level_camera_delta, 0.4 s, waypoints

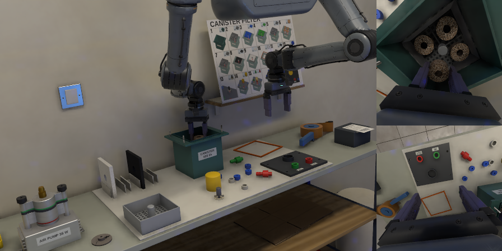R 330 413 1569, 0 100 0, -86 0 -52, 94. L -2 511 1620, 0 100 -1, -98 0 22, 47. Base. Camera 651, -3 27 96, 100 9 0

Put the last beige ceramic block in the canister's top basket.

R500500500 L499541500501501499515 B500500500
